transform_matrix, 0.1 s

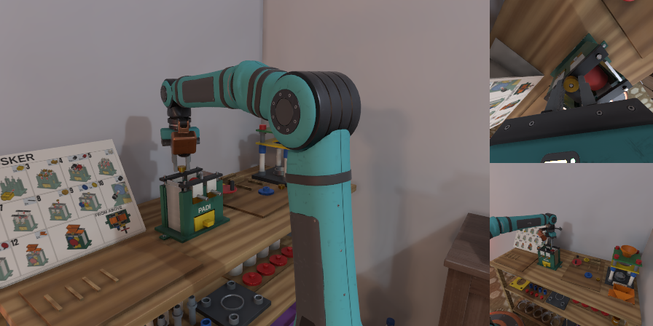R 681 -144 183, 0 0 -100, -49 -87 0, 27. Base. Camera -149 453 464, 66 -70 -26, -73 -69 0
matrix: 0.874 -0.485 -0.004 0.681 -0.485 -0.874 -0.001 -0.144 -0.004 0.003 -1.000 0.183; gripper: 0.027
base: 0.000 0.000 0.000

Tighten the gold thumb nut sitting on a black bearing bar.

matrix: 0.819 -0.574 -0.006 0.681 -0.574 -0.819 0.000 -0.144 -0.005 0.003 -1.000 0.183; gripper: 0.000
